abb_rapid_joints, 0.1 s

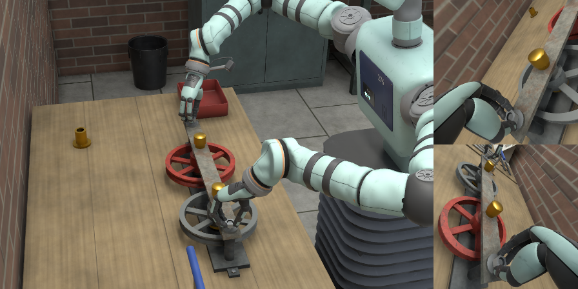R joints 80 80 -76 109 109 -48 7, 515 -223 115, -1 -1 -100, 64 76 -1, 12, tips 12 28 104, 18 54 105, 3 52 104. L joints 73 79 -66 119 81 -63 62, 511 224 114, -1 0 -100, -93 36 1, 10, tips 10 -29 103, 19 -53 105, 3 -51 104. Torso joints 217. Base. Camera 761 1247 970, -18 -83 -53, -98 21 0
T_ROB_R: MoveAbsJ [80.3,80.3,-76.1,109.0,108.9,-48.1,7.2], vmax, fine, tool0;
T_ROB_R: g_MoveTo 12.2;
T_ROB_R: Set_thumb [11.5,27.8,103.7];
T_ROB_R: Set_index [18.4,53.6,105.2];
T_ROB_R: Set_middle [3.2,51.5,104.4];
T_ROB_L: MoveAbsJ [72.6,79.2,-66.1,118.7,81.0,-62.6,61.8], vmax, fine, tool0;
T_ROB_L: g_MoveTo 10.5;
T_ROB_L: Set_thumb [9.9,-29.3,102.6];
T_ROB_L: Set_index [18.6,-53.3,104.6];
T_ROB_L: Set_middle [3.4,-51.5,103.6];
Set_torso [217.1];
Set_base [0.0,0.0,0.0];

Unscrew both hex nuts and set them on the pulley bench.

T_ROB_R: MoveAbsJ [75.9,74.5,-68.3,97.0,135.3,-65.0,-29.7], vmax, fine, tool0;
T_ROB_R: g_MoveTo 0.0;
T_ROB_R: Set_thumb [15.7,32.5,102.3];
T_ROB_R: Set_index [17.5,47.8,104.0];
T_ROB_L: MoveAbsJ [77.2,73.9,-69.7,121.9,77.3,-86.0,103.8], vmax, fine, tool0;
T_ROB_L: g_MoveTo 0.0;
T_ROB_L: Set_thumb [18.8,-38.8,99.6];
T_ROB_L: Set_index [17.0,-45.3,102.1];
T_ROB_L: Set_middle [4.1,-51.5,103.5];
Set_base [0.0,-0.1,0.0];
